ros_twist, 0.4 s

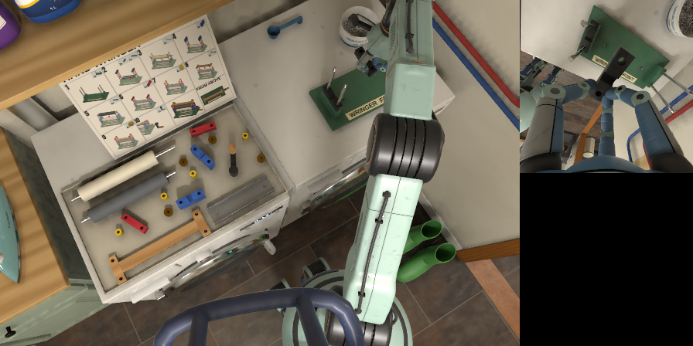R 455 -391 242, 0 0 -100, -5 -100 0, 9, tips 0 -25 145, 2 5 143, -5 5 144. Base. Camera 123 142 1125, 25 -14 -96, -50 -86 0

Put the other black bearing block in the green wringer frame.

twist: {linear: {x: 0.000, y: 0.000, z: 0.000}, angular: {x: 0.00, y: 0.00, z: 0.00}}
gripper: {position: 0.015}
thumb: {thumb_x: 0.000, thumb_y: 0.000, thumb_z: 0.000}
index: {index_x: 0.000, index_y: 0.000, index_z: 0.000}
middle: {middle_x: 0.000, middle_y: 0.000, middle_z: 0.000}
cmd_vel: {linear: {x: -0.007, y: -0.148}, angular: {z: -0.004}}
